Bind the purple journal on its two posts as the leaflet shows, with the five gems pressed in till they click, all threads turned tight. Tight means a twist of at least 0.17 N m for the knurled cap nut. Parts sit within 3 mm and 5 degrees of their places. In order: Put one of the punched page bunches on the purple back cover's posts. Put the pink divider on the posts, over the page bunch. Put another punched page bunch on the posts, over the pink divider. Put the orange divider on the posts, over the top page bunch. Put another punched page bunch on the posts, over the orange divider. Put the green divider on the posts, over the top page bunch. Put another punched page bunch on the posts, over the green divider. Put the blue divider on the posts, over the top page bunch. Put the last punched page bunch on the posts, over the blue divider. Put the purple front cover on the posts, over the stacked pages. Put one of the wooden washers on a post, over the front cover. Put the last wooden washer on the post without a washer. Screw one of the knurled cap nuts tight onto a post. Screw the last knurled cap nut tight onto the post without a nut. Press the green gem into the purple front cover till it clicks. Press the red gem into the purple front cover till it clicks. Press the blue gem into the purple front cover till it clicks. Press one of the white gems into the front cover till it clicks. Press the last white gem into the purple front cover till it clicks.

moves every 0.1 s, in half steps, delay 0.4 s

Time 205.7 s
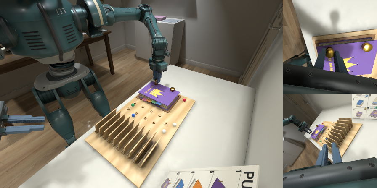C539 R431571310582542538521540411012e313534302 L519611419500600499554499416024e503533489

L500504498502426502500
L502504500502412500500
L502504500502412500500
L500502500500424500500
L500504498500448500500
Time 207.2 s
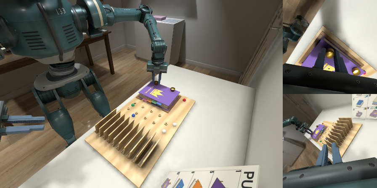C539 R431571310582542538521540411012e313534302 L519614419500600498596500471024e503534489

L500502500498610498500
L500502500498608498500
L498502500498610500500
L498502500498610500500
L498502500498610500500
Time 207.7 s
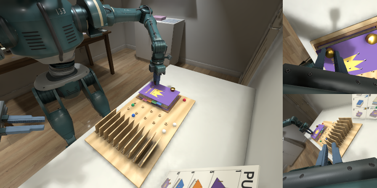C539 R431571310582542538521540411012e313534302 L519614419499600499523499403024e503534489

L500502502498610500500
L500502502498608500500
L500502502498608500500
L500502502498610500500
L500502502500610500500
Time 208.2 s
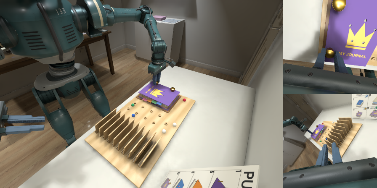C539 R431571310582542538521540411012e313534302 L519614419500600499427499432024e503534489

L500502502500610498500
L500502502498610498500
L500502502498610498500
L502502502498608498500
L502502502498608498500
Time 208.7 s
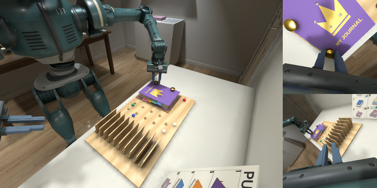C539 R431571310582542538521540411012e313534302 L519614419499600498404500529024e503534489

L502502502498610498500
L502502500498610498500
L502502500498608498500
L502502500498608498500
L502502500498610498500
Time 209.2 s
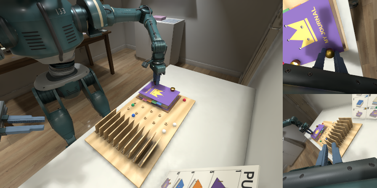C539 R431571310582542538521540411012e313534302 L519614419499600498477501597024e503534489

L502502500498610500500
L502502500498602500500
L502502500498562500500
L502502500498522500500
hold
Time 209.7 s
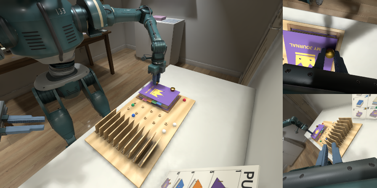C539 R431571310582542538521540411012e313534302 L519614419500600499573501569024e503535489

hold
L502502500500498500510
L502502500500498500506
hold
L500500498
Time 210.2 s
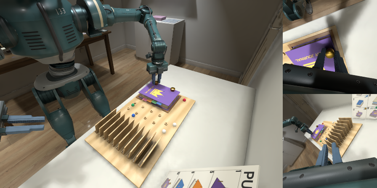C539 R431571310582542538521540411012e313534302 L519614419500600499593501535024e503535489

L500500498500492500500
L500500500500456500500
L500500500500418500500
L500498500500402502500
L500500500502398502500
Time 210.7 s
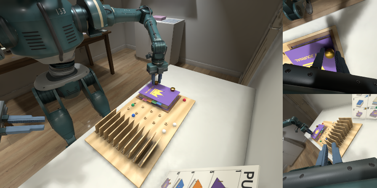C539 R431571310582542538521540411012e313534302 L519615419499600499593501537030e503535489

L500500502502398500500
L500500500502398500500
L500500500502398500500
L500500500500398502500
L500500500500398502500
